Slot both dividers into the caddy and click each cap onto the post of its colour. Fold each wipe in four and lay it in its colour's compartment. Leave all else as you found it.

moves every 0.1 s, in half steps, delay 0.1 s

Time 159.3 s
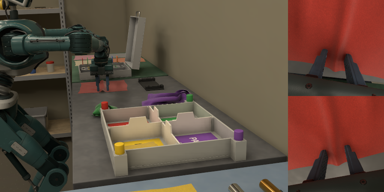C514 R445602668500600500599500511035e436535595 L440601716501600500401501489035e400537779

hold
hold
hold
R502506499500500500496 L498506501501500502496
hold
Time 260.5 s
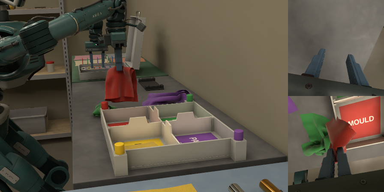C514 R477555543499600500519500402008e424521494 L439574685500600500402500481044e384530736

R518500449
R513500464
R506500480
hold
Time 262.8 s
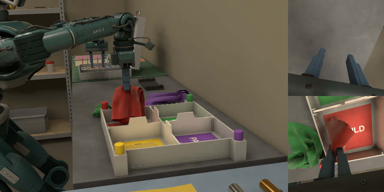C514 R481571535500600500519500402008e422527491 L439574685500600500402500481044e384530736

R496516516
R498508508
hold
hold
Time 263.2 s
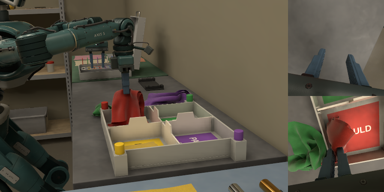C514 R481574538500600500519500402008e423527491 L439574685500600500402500481044e384530736

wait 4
R501504495
R503508486
R504514479
R505518474
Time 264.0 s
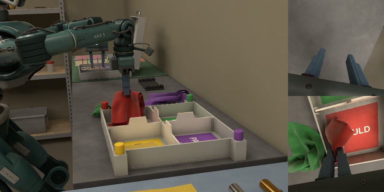C514 R481575535500600500519500402008e422528491 L439574685500600500402500481044e384530736

R506520471
R506522471
R506522471
R505524474
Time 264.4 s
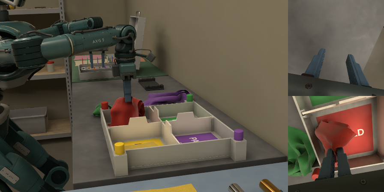C514 R482580529499600500519500402008e420530489 L439574685500600500402500481044e384530736

R505524474
R505524474
R505524474
R505524474
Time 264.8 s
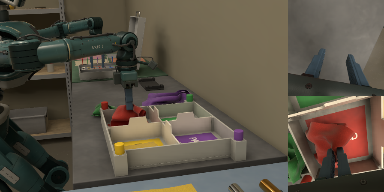C514 R483585523499600500519500402008e418532487 L439574685500600500402500481044e384530736

R506524475
R506524475
R506524475
R504526476499500498500e493498497
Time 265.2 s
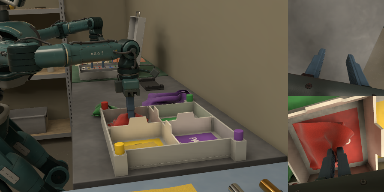C514 R485590518499600500519500402008e417533487 L439574685500600500402500481044e384530736

R504526476
R506524475
R503526475
R503524475
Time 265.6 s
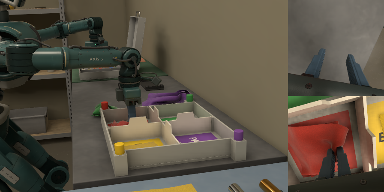C514 R486596512500600500519500402008e416534486 L439574685500600500402500481044e384530736

R504518479
R504514484
hold
R500506496
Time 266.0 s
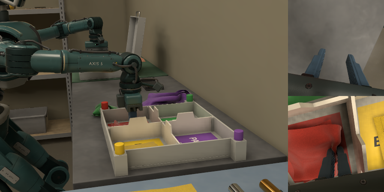C514 R486598509500600500519500402008e416534486 L439574685500600500402500481044e384530736

hold
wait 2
R501502497500500500510
R500502496500500500514
R500500496
